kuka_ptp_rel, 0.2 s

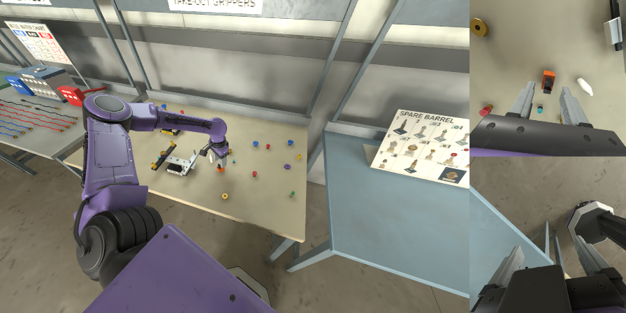R joints 145 106 53 126 32 143 -108, 351 -430 222, 0 0 -100, -97 25 0, 94. L joints 126 60 29 100 -56 -70 29, 486 384 71, 0 0 -100, 29 96 0, 46. Torso joints 735. Base. Head 34 48. Camera 115 44 668, 55 37 -75, 56 -83 0

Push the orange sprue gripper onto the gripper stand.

R: PTP_REL {A1 -0.03, A2 0.04, A3 0.03, A4 -0.01, A5 -0.02, A6 0.00, A7 -0.05}
L: PTP_REL {A1 -3.50, A2 -1.36, A3 0.06, A4 -1.48, A5 -1.38, A6 3.72, A7 -1.18}
